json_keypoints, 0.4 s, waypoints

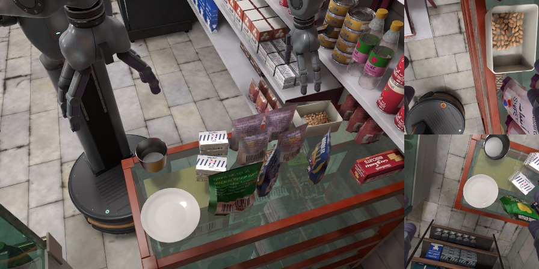R 631 -81 424, 0 0 -100, 0 100 0, 151, tips 22 -87 176, 22 87 176, -22 87 176, -22 -87 176. L 612 566 166, 15 11 -98, 88 -47 8, 151, tips 22 88 176, 22 -88 176, -22 -88 176, -22 88 176. Camera 1126 -207 884, -52 37 -77, 58 82 0
{"right": {"points": [631.2, -80.9, 543.9, 631.1, -166.6, 423.9, 631.3, 4.7, 423.9], "thumb": [22.1, -87.4, 176.0], "index": [22.1, 87.2, 176.1], "middle": [-22.1, 87.2, 176.1], "ring": [-22.1, -87.2, 176.1]}, "left": {"points": [594.5, 552.4, 284.3, 687.2, 525.4, 172.9, 536.7, 606.0, 159.7], "thumb": [22.1, 87.6, 175.9], "index": [22.1, -87.7, 175.8], "middle": [-22.1, -87.7, 175.8], "ring": [-22.1, 87.7, 175.9]}}

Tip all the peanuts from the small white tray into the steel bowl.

{"right": {"points": [631.0, -81.4, 543.7, 630.9, -167.0, 423.6, 631.0, 4.3, 423.7]}, "left": {"points": [689.0, 492.8, 205.2, 785.6, 506.7, 94.7, 625.1, 566.3, 94.5]}}
